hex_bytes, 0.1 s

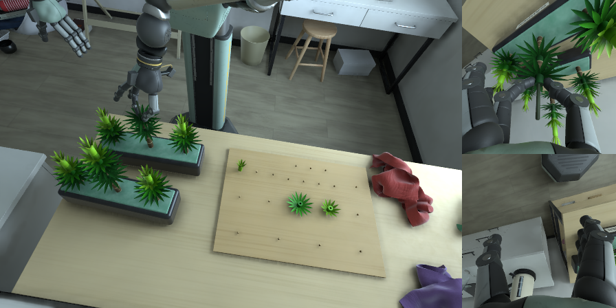R -514 553 772, 0 100 0, 95 0 -32, 126, tips 0 -75 145, 23 74 147, 0 74 147, -23 74 147. L -210 568 495, -26 92 -29, 73 -1 -68, 11, tips 0 15 145, 23 -88 140, 0 -13 147, -23 -88 140. Base. Camera 805, 7 84 55, 100 -8 0

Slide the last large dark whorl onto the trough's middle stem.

800800800800800800000800800800800800800800800800800800800800800800800800800FFF80080E802800800800800800800800800800800800800
